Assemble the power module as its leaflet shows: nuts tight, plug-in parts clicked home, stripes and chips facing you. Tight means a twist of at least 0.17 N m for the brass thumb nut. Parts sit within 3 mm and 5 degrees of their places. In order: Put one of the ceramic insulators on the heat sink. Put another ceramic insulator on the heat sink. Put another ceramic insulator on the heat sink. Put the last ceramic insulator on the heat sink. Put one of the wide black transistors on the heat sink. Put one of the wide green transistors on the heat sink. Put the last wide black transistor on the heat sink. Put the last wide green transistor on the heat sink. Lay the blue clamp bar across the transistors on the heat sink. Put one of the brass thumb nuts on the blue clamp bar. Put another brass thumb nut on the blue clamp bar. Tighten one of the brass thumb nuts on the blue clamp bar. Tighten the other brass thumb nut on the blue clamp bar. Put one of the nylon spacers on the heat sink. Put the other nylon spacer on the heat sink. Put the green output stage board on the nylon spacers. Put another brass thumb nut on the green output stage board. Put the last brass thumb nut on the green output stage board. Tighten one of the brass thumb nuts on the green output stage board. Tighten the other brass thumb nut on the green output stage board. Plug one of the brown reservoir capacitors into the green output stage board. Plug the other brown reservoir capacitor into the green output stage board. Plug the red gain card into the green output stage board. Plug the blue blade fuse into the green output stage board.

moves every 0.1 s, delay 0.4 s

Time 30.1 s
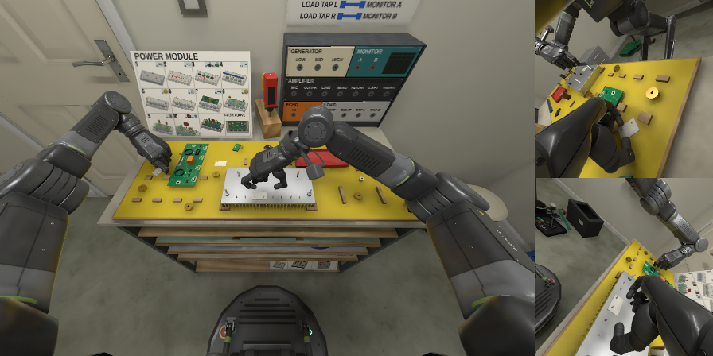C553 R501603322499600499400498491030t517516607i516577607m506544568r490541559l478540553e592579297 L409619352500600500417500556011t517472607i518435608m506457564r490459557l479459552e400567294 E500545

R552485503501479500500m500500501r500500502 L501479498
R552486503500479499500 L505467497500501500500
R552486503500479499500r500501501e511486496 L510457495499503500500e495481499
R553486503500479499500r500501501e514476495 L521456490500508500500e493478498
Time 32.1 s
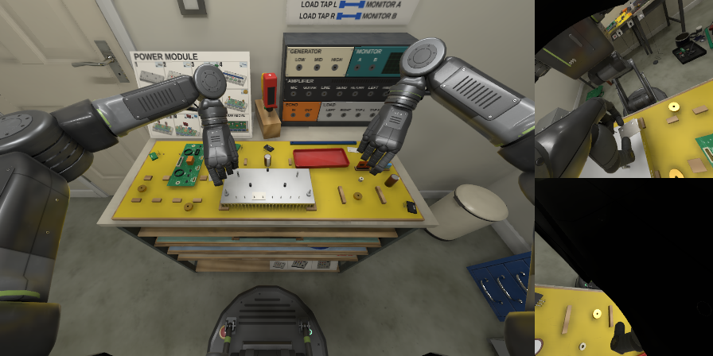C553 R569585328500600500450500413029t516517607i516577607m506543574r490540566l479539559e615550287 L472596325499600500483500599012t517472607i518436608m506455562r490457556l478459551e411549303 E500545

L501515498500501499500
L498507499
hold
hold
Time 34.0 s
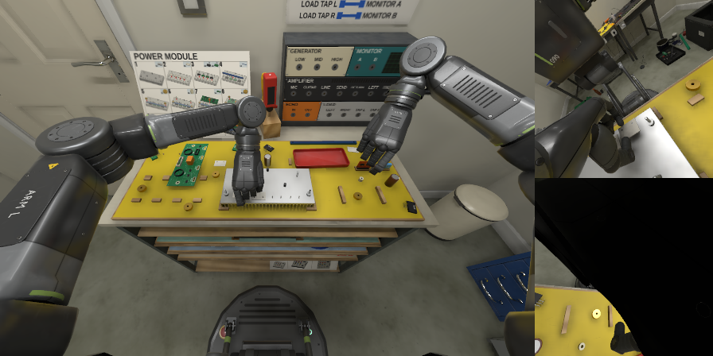C553 R569584328500600500450500413029t516516607i516577607m506543574r490540566l479539559e615550287 L485608319497600501501499600012t517472607i518436608m506455562r490457556l478459551e424554307 E500545

L499501499
hold
hold
L499502499
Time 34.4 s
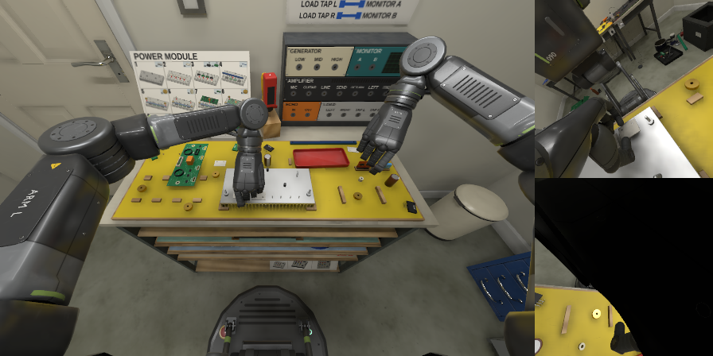C553 R569584328500600500450500413029t516516607i516577607m506543574r490540566l479539559e615550287 L485609319495600502502498600012t517472607i518436608m506455562r490457556l478459551e424555308 E500545

L499505499
L499505499
L499503499
hold
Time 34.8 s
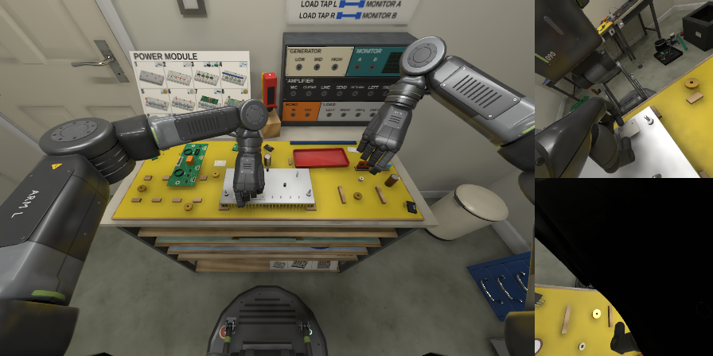C553 R569584328500600500450500413029t516516607i516577607m506543574r490540566l479539559e615550287 L485609319495600502502498600012t517472607i518436608m506455562r490457556l478459551e424555307 E500545

hold
Lt500497498i501503499
Lt500499500i500501500
Lt500501500i500499500
L499500499t500502500i500498500
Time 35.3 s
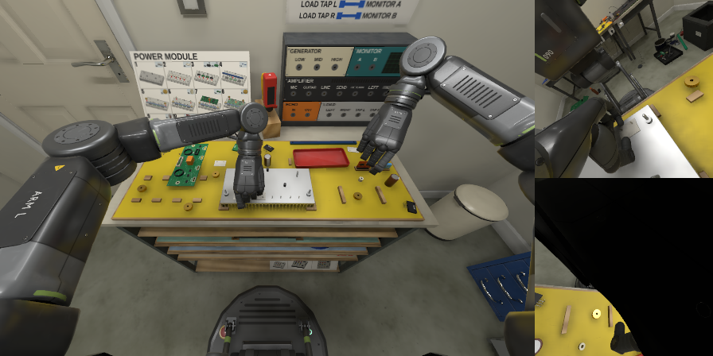C553 R569584328500600500450500413029t516516607i516577607m506543574r490540566l479539559e615550287 L484611320495600502502498600012t517472607i518436608m506455562r490457556l478459551e424556307 E500545

Lt500503500i500497500
Lt499504500i499496500
Lt499505501i499494501
Lt500504500
Lt500503500i499495501
R499499499
Lt500499500
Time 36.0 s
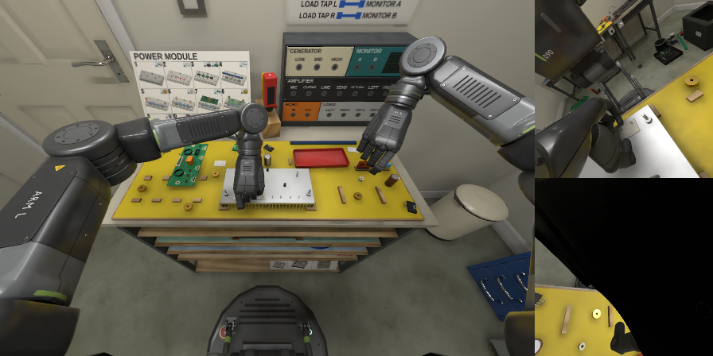C553 R569584328500600500450500413029t516516607i516577607m506543574r490540566l479539559e615550287 L484611319495600502502498600017t517476607i517433607m506455562r490457556l478459551e424556307 E500545

hold
L500499499
Lt500499500
L499494499i500499501
L499485499
L499477499i500501500m500501503r500502502l500501502
L499476499i500502500m500502507r500501504l501503503e501482501
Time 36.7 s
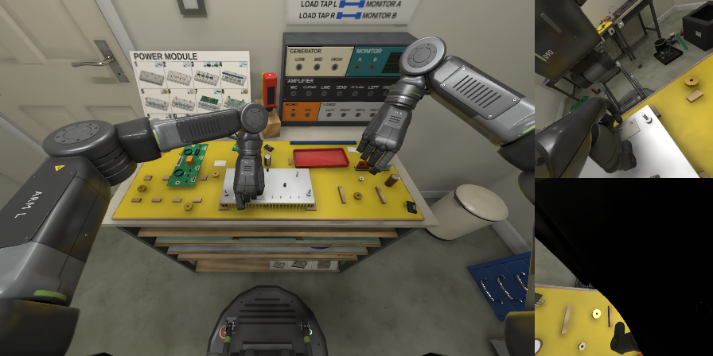C553 R569584328500600500450500413029t516516607i516577607m506543574r490540566l479539559e615550287 L485611319495600502502498600021t517478607i517429607m506455562r490457556l478459551e425556307 E500545

L499481499m500501508r500502507l501502505e502482501
Lm500501507l500501503e501490500
Lm500500505r500500504l500500502
Lr500500502l500500502
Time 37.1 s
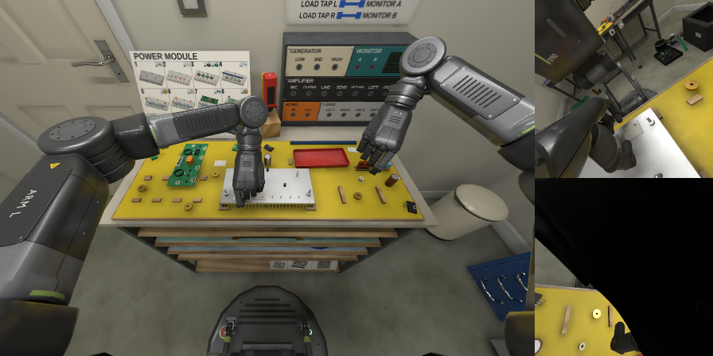C553 R569584328500600500450500413029t516517607i516577607m506543574r490540566l479539559e615550287 L485606319495600502502498600021t517477607i517428608m506455563r490457556l478459552e424554307 E500545

Lr500500502
R499498499 L499498499m500500501l501500502
R499497498e500501501 L499497499r500500502l501500502e500502502
Re501502502 Lr500501501e499505503
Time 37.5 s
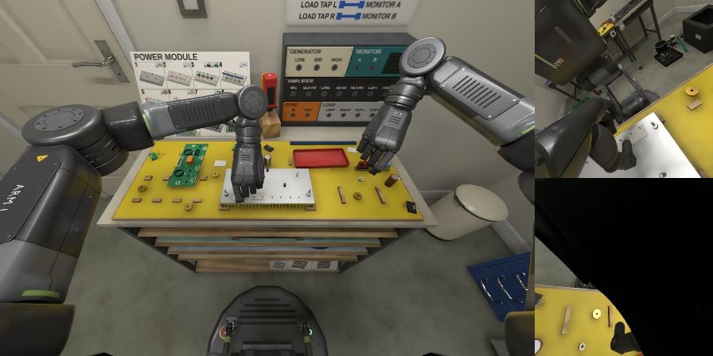C553 R569585328500600500450500413029t516516607i516577607m506543574r490540566l479539559e615550287 L485602320495600502502498600019t517477607i517430608m506457572r490459563l478461556e424549308 E500545

Re502503503 Ll500500501e499509505
Re502503503 L499498499e498510506
Re502504504 Le498512507
Re502504503 L499498499e498512507
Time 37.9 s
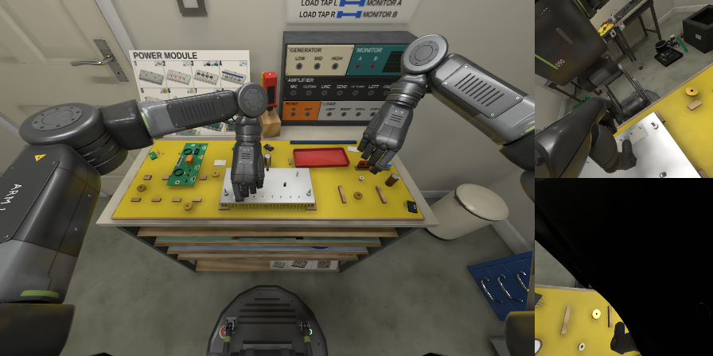C553 R569583327500600500450500413029t516516607i516577607m506543574r490540566l479539559e615549286 L485600319495600502502498600019t517477607i517430608m506457574r490459566l479461559e424548307 E500545

Re502504503 Le499512507
R499498499e501503503 L499499499e499511506
R499500499e500503503 L499500499e500510506
Le500507504
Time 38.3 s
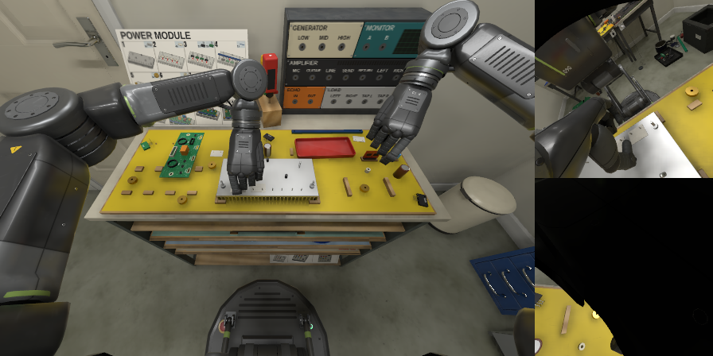C555 R569576323500600500450500413029t516516607i516577607m506543574r490540566l479539559e616543283 L485593315495600502502498600019t517477607i517430608m506457574r490460566l479461559e423545305 E500545

hold
R499498499
hold
hold
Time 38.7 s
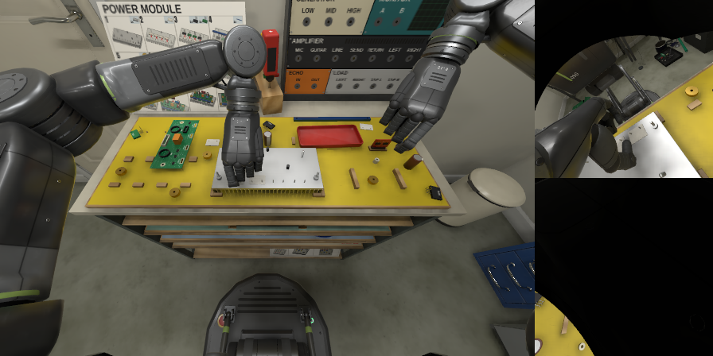C558 R569566317500600500450500413029t516516607i516577607m506543574r490540566l479539559e617534278 L485583309495600502502498600019t517477607i517430608m506457574r490460566l479461559e422540302 E500545

hold
R502503508500506500500 L499494500e502492500
R504507518500513500500 L497488502e502485499
R508512530500521500500 L490490515e501484498
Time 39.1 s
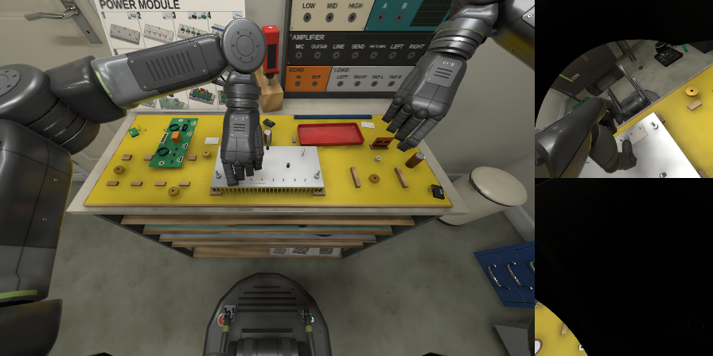C558 R569565317500600500450500413029t516516607i516577607m506543574r490540566l479539559e617534278 L485582309495600503502497600019t517477607i517430608m506457574r490460566l479461559e422540302 E500545

R510516538500527500500 L482496530499500499500e501486498
R511518542500530500500 L476504540e503490499
R512519544501531499500 L473509545499501498500e508492501
R512517545501531499500 L472512547e513495502
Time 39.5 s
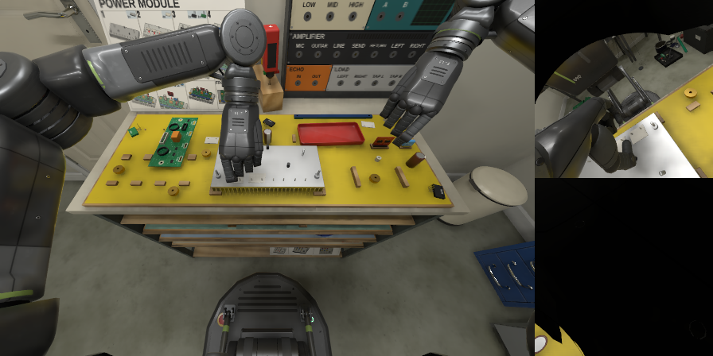C558 R570567322500600499439499420029t516517607i516577607m506543574r490540566l479539559e617535278 L484580310495600503502498600019t517477607i517430608m506457574r490460566l479461559e422536301 E500545

R512517544501531500500 L472513546500500499500e518503505
R512518543501531500500 L474516544500500499500e525506507
R511519541501530499500 L476519540500500499500e533504507
R510521539501528499500 L483518529501501499500e530506506
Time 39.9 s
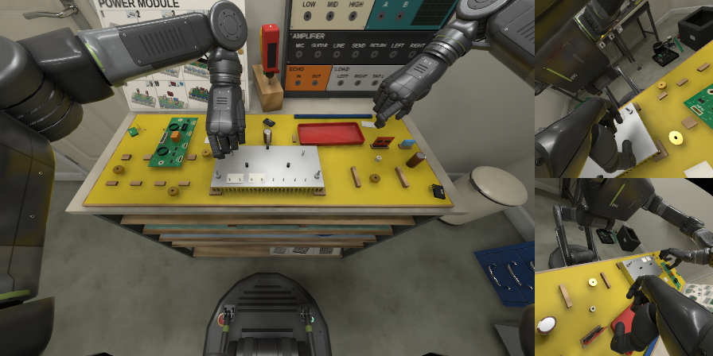C558 R575575340500600499412500453029t516517607i516577607m506543574r490540566l479539559e614537281 L474582327498600500502500600019t517477607i517430608m506457574r490460566l479461559e423531301 E500545

R509523535501525499500 L491517515e518511504
R506522524501518499500 L496513504
R502519511501509500500 L498505500
R500511503
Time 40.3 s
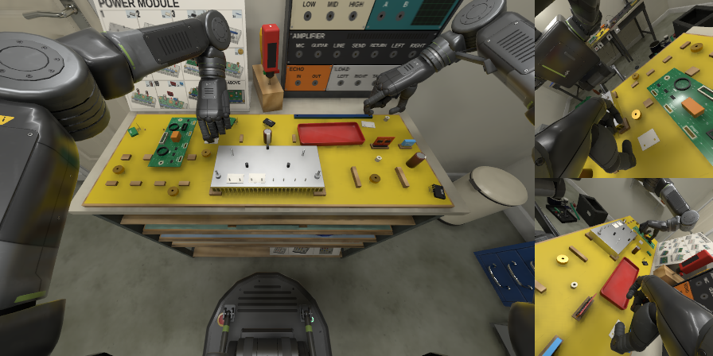C558 R580582356500600499400499491029t516517607i516577607m506543574r490540566l479539559e609540287 L465588343499600499502501600019t517477607i517430608m506457574r490460566l479461559e433532303 E500545

hold
hold
hold
hold
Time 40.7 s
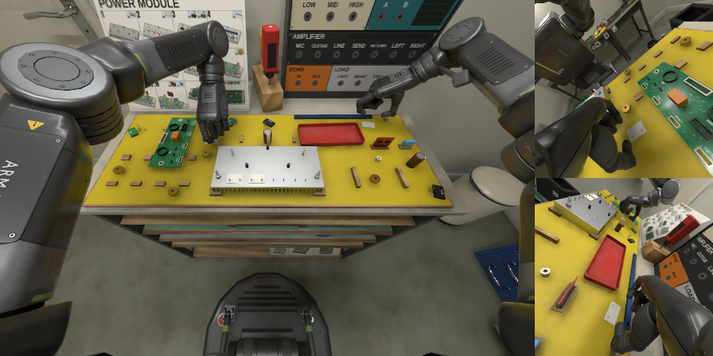C558 R583593367500600499401500517029t516517607i516577607m506543574r490540566l479539559e605545290 L463593348500600500503500600019t517477607i517430608m506457574r490460566l479461559e437535304 E500545

hold
hold
L499500498
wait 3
R499505497
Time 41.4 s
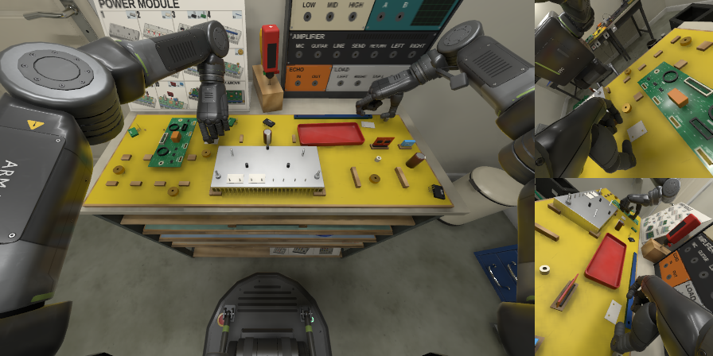C558 R583593367500600499401500517029t516517607i516577607m506543574r490540566l479539559e605545290 L463593348500600500503500600019t517477607i517430608m506457574r490460566l479461559e437535304 E500545

R499511497501500499500
R499514497
R498512498
R499508499
R499505499
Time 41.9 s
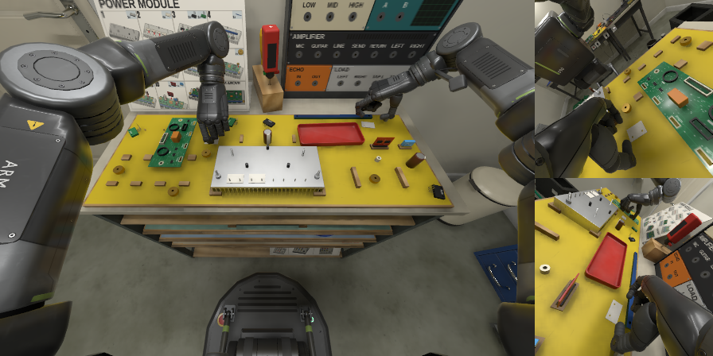C558 R583595367500600500401500517029t516517607i516577607m506543574r490540566l479539559e605546290 L463594348500600500503500600019t517477607i517430608m506457574r490460566l479461559e437535304 E500545

hold
hold
R499500498i500501500
hold
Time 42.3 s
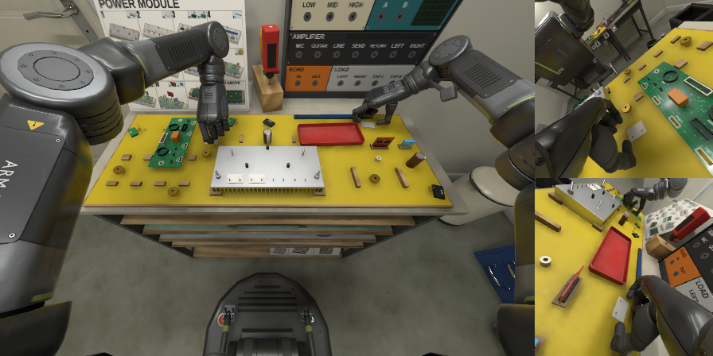C558 R583600367500600500401500517029t516517607i516577607m506543574r490540566l479539559e606548289 L463594348500600500503500600019t517477607i517430608m506457574r490460566l479461559e436535304 E500545

R499501498
hold
Ri500501501
Rt500499500
Rt500502500i500498501
Rt501505500i501495501
hold
Rt501504500i501495500
Ri500495500
Rt500502500i500495500
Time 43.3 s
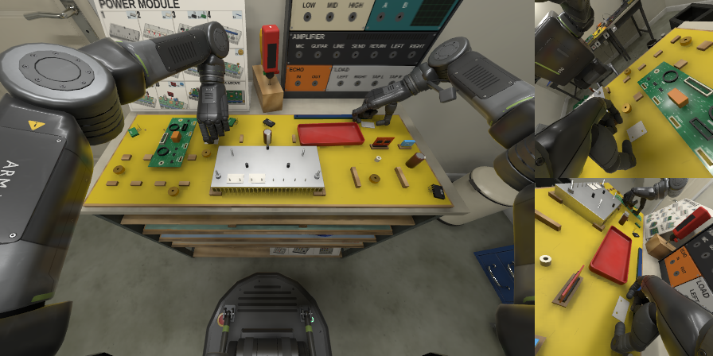C558 R583600367500600500401500517028t516517607i516577607m506543574r490540566l479539559e606549290 L463594348500600500503500600019t517477607i517430608m506457574r490460566l479461559e437535304 E500545

Ri500495501
Rt499498500i500498500
Rt500501499i501496499m500500498r500500498l500501499
Rt500504498i501494498m500500497r500500497l501500497
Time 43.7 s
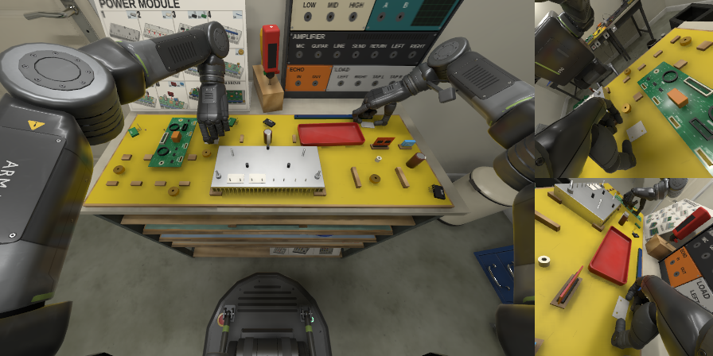C558 R583600367500600500401500517021t517522607i517573607m506543574r490540566l479539559e606549290 L463594348500600500503500600019t517477607i517430608m506457574r490460566l479461559e437535304 E500545

R501500498t501506498i501493498m500500497
R500496498m500500497r500500497l501501497
R500491498m500500497r500500497l501500497
R499484499m500500497l500500498
R498477498m500500497r500500497l500500498e497488502
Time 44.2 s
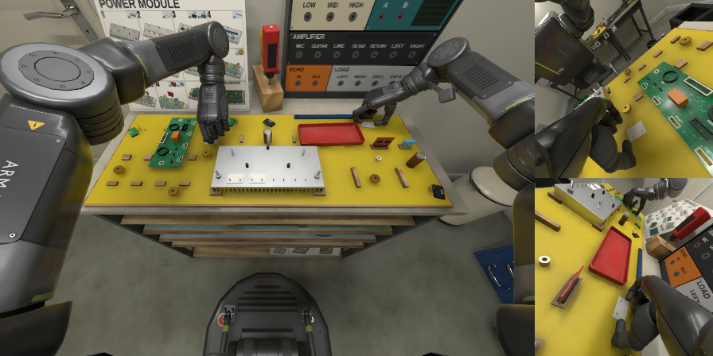C558 R583600367500600500401500517021t516521606i517572607m506543572r490540564l479539558e606549290 L463594348500600500503500600019t517477607i517430608m506457574r490460566l479461559e437535304 E500545

R491465493e503482498
R483457487500499500500t499506498m500500497r500501497l500501498e508479492 L499499498
R472463478500498500500
R463474471500497500500
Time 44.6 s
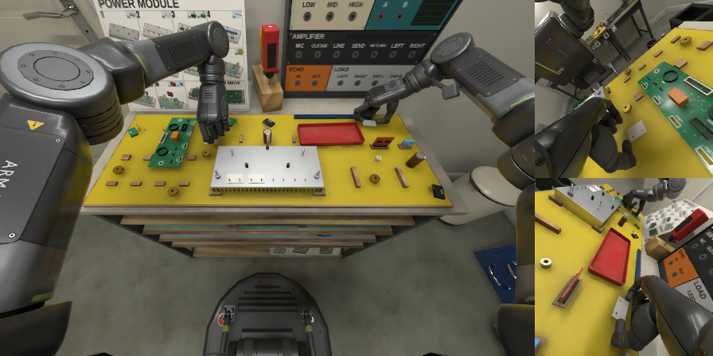C558 R583598367500600500401500517021t517521607i517571607m506543569r490540561l479539555e606548289 L463594348500600500503500600019t517477607i517430608m506457574r490460566l479461559e436535304 E500545

R457487466500497500500m500501498r499501499l500501499
R455495466500497501500e512495487
R454498466499497501500e507496492
R453498465499497500500m500501499r500501499l500501499e504497495
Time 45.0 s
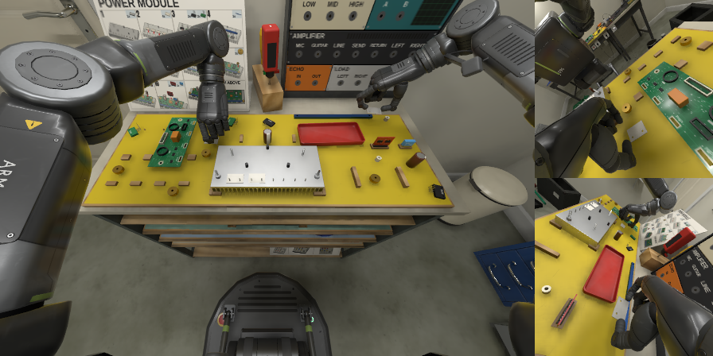C558 R578584363500600500401500516021t517521607i517572607m506543566r490540558l479540553e610540285 L463593347500600500503500600019t517477607i517430608m506457574r490460566l479461559e436535304 E500545

R453499464500497500500e501498499
R453499465500497501500e499496500
R454499465500497501500
R455499465500497500500
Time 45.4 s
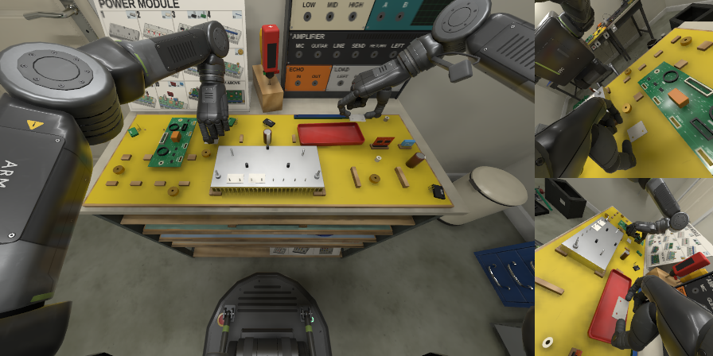C558 R558580348500600500401500511022t517521607i517572608m506544563r490541557l478541552e616537280 L463594348500600500503500600019t517477607i517430608m506457574r490460566l479461559e436535304 E500545

R454499465500497500500
R454499466500497501500e487492511
R454501465500497501500e485490512
R455504466500497500500e481492515
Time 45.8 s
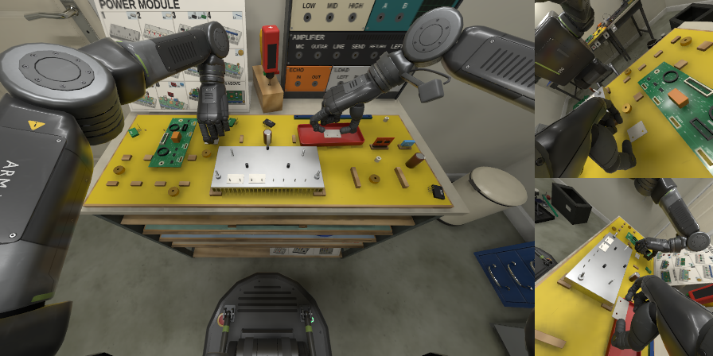C558 R541580336500600500400500507022t517521607i517572608m506545563r490542556l478542551e616536279 L463594348500600500503500600019t517477607i517430608m506457574r490460566l479461559e437535304 E500545

R462510471e481497515
R471517477499498501500e483500513
R484519487499499501500e491503508
R495515495e497506504
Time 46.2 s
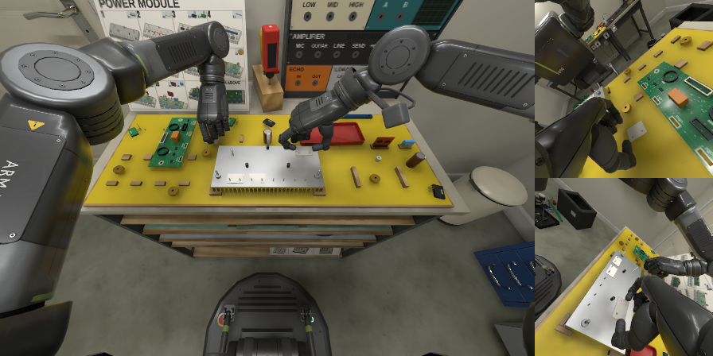C558 R522580321500600501400500503022t517521607i517572608m506545563r490542556l478542551e611532283 L463594348500600500503500600019t517477607i517430608m506457574r490460566l479461559e437535304 E500545

R500507499
hold
hold
hold
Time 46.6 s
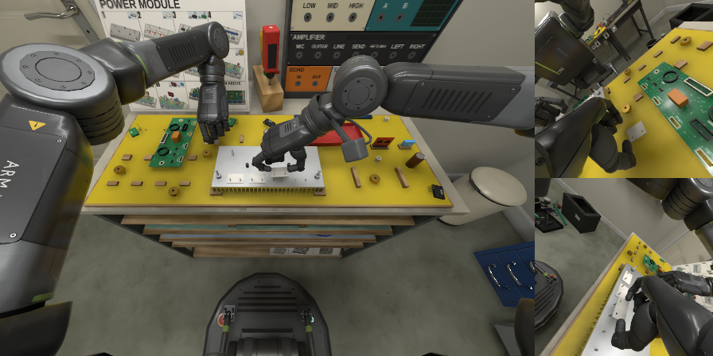C558 R508586310500600500400500500022t517521607i517572608m506545563r490542556l478542551e605531288 L463594348500600500503500600019t517477607i517430608m506457574r490460566l479461559e437536304 E500545

R500501499499502500500
R500502500499505501500
R500502500
R500501499
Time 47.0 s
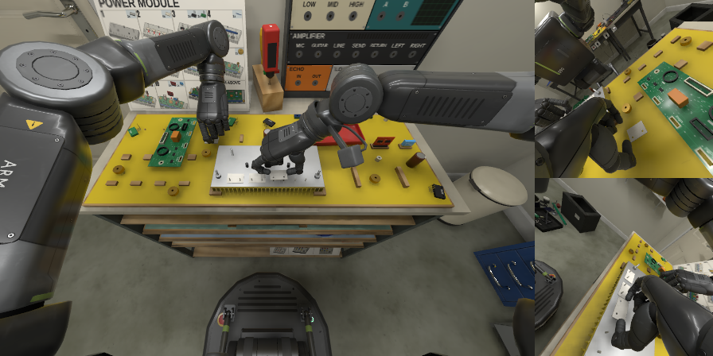C558 R508588310500600500400500500022t517521607i517572608m506545563r490542556l478542551e605532288 L463593348500600500503500600019t517477607i517430608m506457574r490460566l479461559e437535304 E500545

R500501499
R500501499
R500502499
R500502499
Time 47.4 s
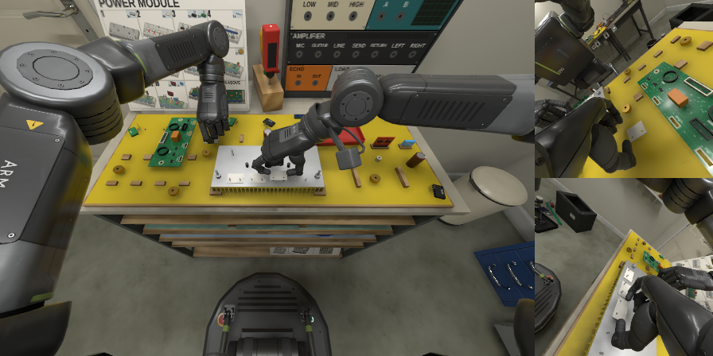C558 R508589310499600499400499504022t517521607i517572608m506545563r490542556l478542551e606532288 L463593348500600500503500600019t517477607i517430608m506457574r490460566l479461559e437535304 E500545

hold
hold
hold
R499502499 L500506499
